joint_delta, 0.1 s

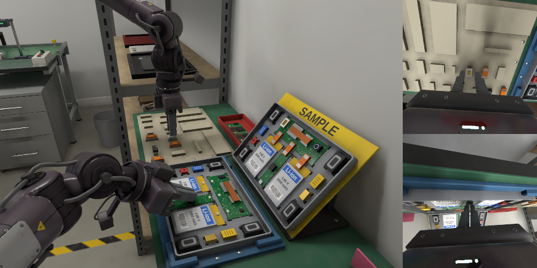R joints 14 19 -76 99 42 -46 23, 452 57 23, 77 25 -59, -30 95 1, 2. L joints 88 57 -117 89 -61 -1 -57, 471 345 29, 0 0 -100, 0 -100 0, 24. Torso joints 775. Base. Camera 358 -368 399, 24 85 -47, 96 -28 0

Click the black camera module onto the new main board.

R498499505491483489507504 L509488468494523509507500 T497 B500500500
